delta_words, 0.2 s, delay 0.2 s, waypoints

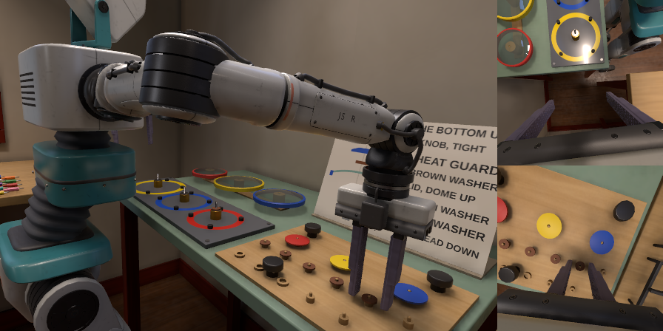R 207 287 451, -1 100 0, 74 1 -67, 40. L -453 173 1253, 11 99 -13, -73 0 -68, 128. Base. Camera 308, 1 19 98, 100 -4 0

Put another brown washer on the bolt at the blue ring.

R right 0 close 20 L right 0 B500500500
